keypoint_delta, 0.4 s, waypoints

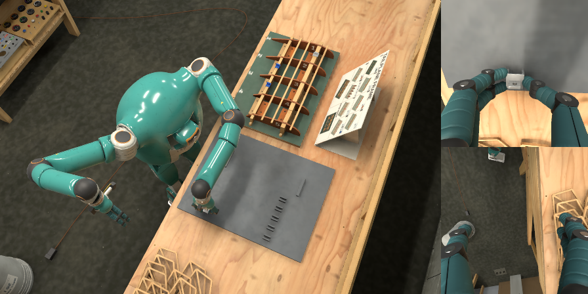R -493 1445 476, 5 100 -1, 84 -5 -54, 126, tips 0 -75 146, 12 74 147, -12 74 147. L -155 1642 546, -1 100 0, 90 1 -44, 20, tips 0 19 144, 12 -18 146, -12 -18 146. Base. Camera 1681, -5 89 45, 100 6 0

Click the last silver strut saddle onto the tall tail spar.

R500500500 L522448526486499506513499493t500477490i500521492m500519493 B500500500
